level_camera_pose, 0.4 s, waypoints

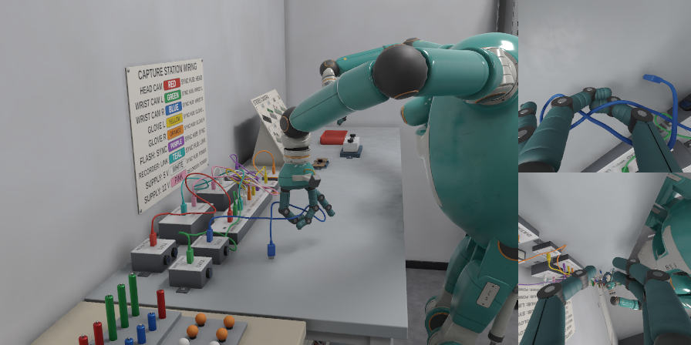R 236 271 1808, -5 67 -74, 93 -25 -29, 23, tips 0 -21 145, 12 19 147, -12 19 147. L 74 414 1183, -1 100 -2, -90 -2 -43, 21, tips 0 -10 126, 12 1 139, -12 -99 132. Base. Camera 1275, -1 24 97, 100 3 0
R559568702495567426593475471023t500500500i500500500m500500500 L518604546499600498410498457021t500500500i500500500m500500500 B500500500

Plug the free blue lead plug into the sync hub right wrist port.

Rt500501499 L519608549499600498410498457018t500499500i500505497
